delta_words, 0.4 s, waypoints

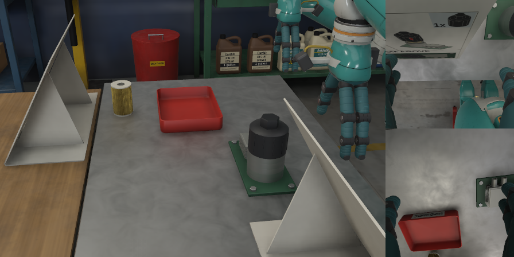R 231 355 1038, 0 100 0, 5 0 -100, 126, tips 0 -75 146, 12 74 147, -12 74 147. L 237 332 616, 0 100 0, -5 0 100, 126, tips 0 75 145, 12 -74 147, -12 -74 147. Base. Camera 556, 0 48 88, 100 0 0

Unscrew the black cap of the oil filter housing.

R left 1 tipaway 0 L left 1 away 1 tipaway 0 B514436542
